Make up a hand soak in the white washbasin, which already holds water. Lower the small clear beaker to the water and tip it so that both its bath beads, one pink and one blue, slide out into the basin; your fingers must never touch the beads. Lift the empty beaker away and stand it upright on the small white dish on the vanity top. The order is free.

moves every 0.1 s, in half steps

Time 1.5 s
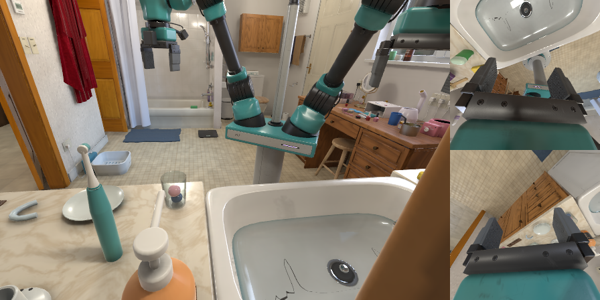C526 R446513430500600500590500457094 L577511346500600501410500543094

hold
R501502496500502498500 L502498500
R503506491501504496500 L504492501
R504514483505510491500 L507484503
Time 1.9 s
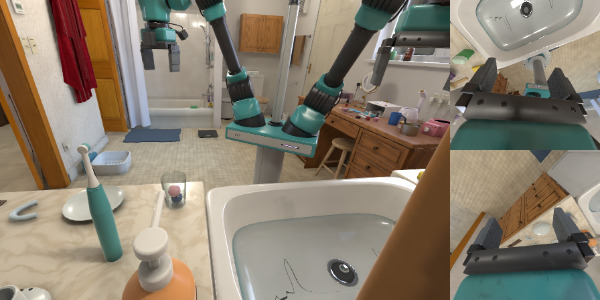C526 R447514429502600500589498455094 L577510346500600501410500543094

R506520473506516485500 L511478504
R509524462507520481500 L515472506
R511530454509524478500 L519466507
R511534452511526476500 L519466505
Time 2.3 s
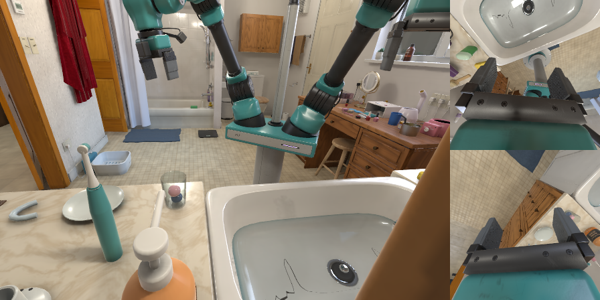C526 R449520420518598505580489441094 L581503347500600501410500543094

R511532452511526476500 L517470506
R511532450509526476500 L513476504
R511532452509526476500 L509484503
R511532452511526476500 L504492501
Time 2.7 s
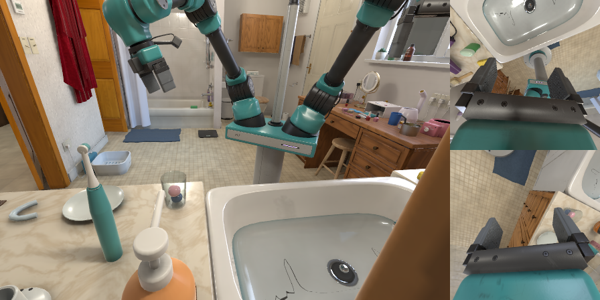C526 R451527409536593507563481425094 L583499348500600501410500543094

R513532450511526476500
R511532450508526474500
R511530450509526476500
R511530450509526476500
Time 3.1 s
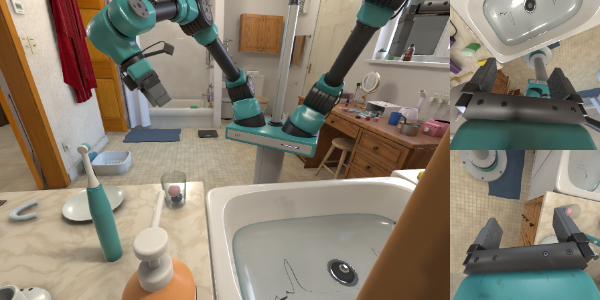C526 R454534398554584504543477413094 L583499348500600501410500543094

R511530450509526476500 L500500500
R509532450508526474500
R513530450510526474500
R510530448511526476500
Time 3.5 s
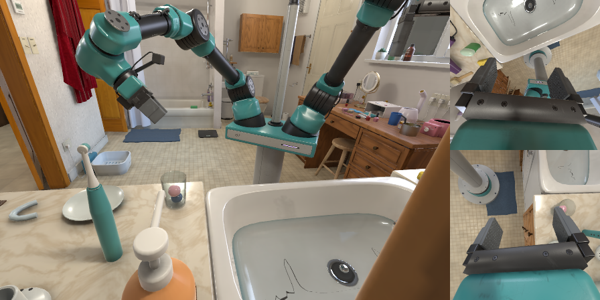C526 R456540387569572498520478405094 L583498348500600501410500543094

R508530448509526476500
R508530448509526476500
R508530448509526476500
R508530448509526476500
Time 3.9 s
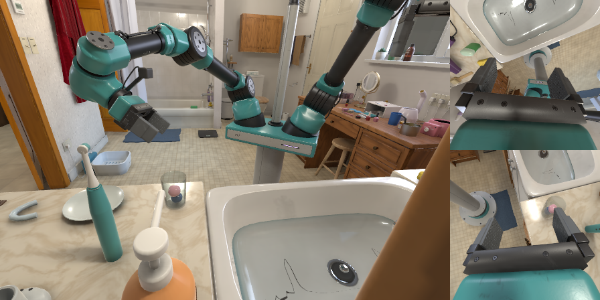C526 R458547375579560488498483401094 L583498348500600501410500543094

R508530448509528476500
R510530446510528474500
R508530446510526474500
R505528453509524478500
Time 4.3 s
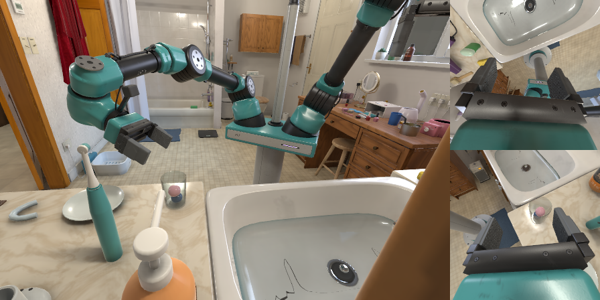C526 R460554364586546476476493403094 L583498348500600501410500543094

R504526457507522481500
R505518467506518485500
R505512477502512490500
R500504488501506494500
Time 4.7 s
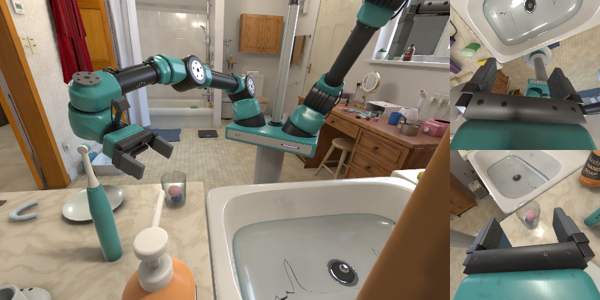C526 R460557357587538467465500406094 L583499348500600501410500543094

hold
hold
hold
R506508497500500500491
R513516494
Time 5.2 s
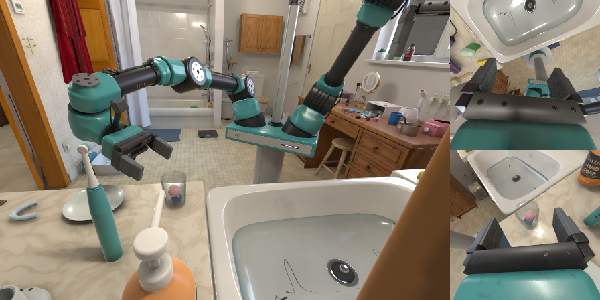C526 R460558357587537467464500407094 L583498348500600501410500543094

R523526491
R528534488
R536542483498500502500
R538544482
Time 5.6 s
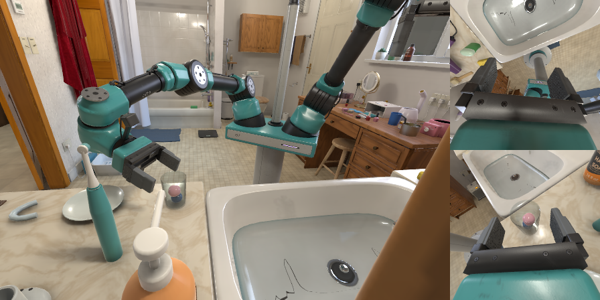C526 R467565354586538467464500407085 L583498348500600501410500543094

R534538485
R527528488
R517516493
R512510496
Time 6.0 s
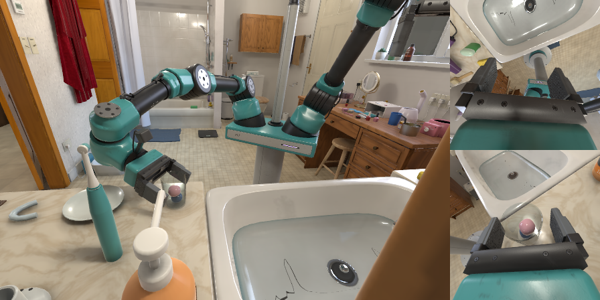C526 R473571351586538467464499407085 L583499348500600501410500543094

hold
hold
hold
R500500500500500500467
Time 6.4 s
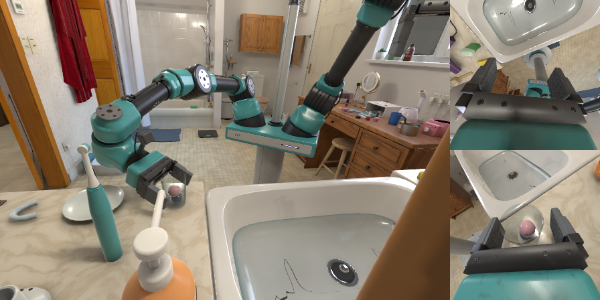C526 R473572351586538467464499407085 L583499348500600501410500543094

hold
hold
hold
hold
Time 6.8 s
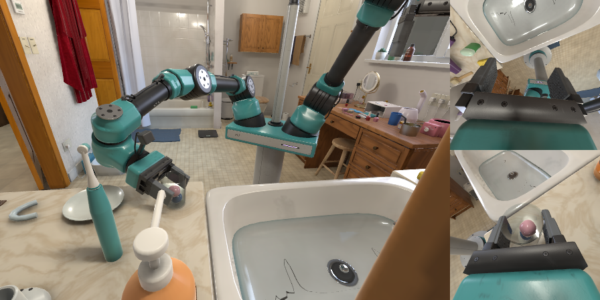C526 R473572351586538467464499407056 L583499348500600501410500543094

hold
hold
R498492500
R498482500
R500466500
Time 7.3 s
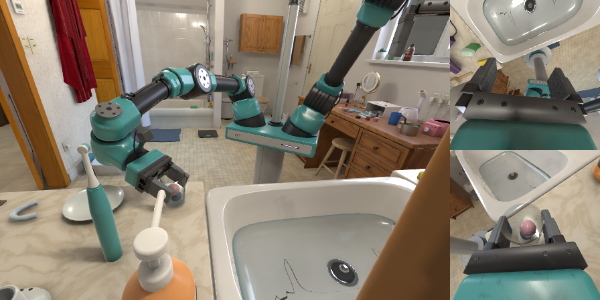C526 R473570351586538467464499407056 L583498348500600501410500543094

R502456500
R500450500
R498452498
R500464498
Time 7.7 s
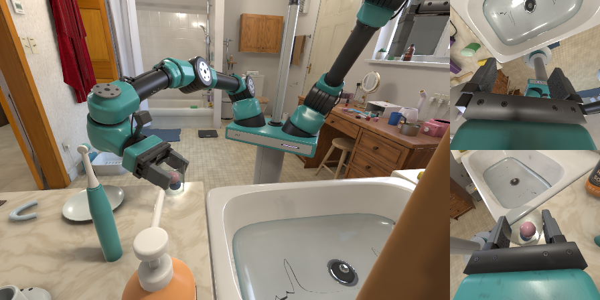C526 R473560351586538467464499407058 L583499348500600501410500543094

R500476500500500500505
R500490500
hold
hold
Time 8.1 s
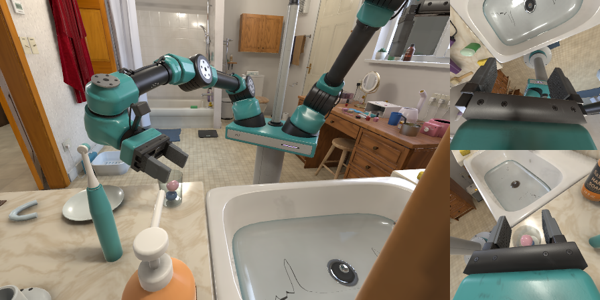C526 R473557351586538467464499407057 L583499348500600501410500543094

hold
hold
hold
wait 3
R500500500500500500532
